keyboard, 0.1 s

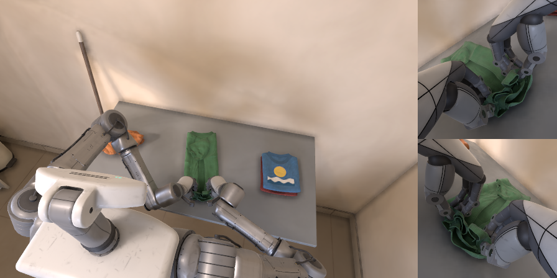R 26 1085 529, -13 99 0, -31 -4 95, 0, tips 19 49 129, 25 67 134, 6 65 133, -12 65 131. L -64 1086 527, 13 99 0, -32 4 -95, 0, tips 19 -48 130, 24 -65 134, 6 -64 133, -11 -65 131. Base. Camera 1104, 1 79 62, 100 -1 0

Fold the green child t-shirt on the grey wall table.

R> w1 x1 thumb 0 2 -1 index 0 -1 0 middle 0 -1 0 L> w1 thumb 0 -3 -2 index 0 2 0 middle 0 1 0
